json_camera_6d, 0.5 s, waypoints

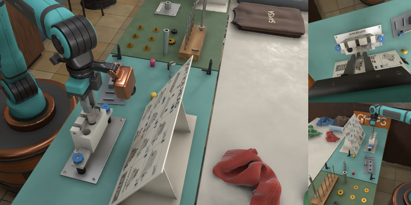R -185 7 817, 0 71 70, 25 -68 69, 23. Camera 1572, 0 -71 -70
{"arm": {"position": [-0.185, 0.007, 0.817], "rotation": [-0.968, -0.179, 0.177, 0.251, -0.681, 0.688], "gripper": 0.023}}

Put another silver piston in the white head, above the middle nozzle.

{"arm": {"position": [-0.186, 0.013, 0.822], "rotation": [-0.968, -0.180, 0.177, 0.252, -0.680, 0.688], "gripper": 0.000}}
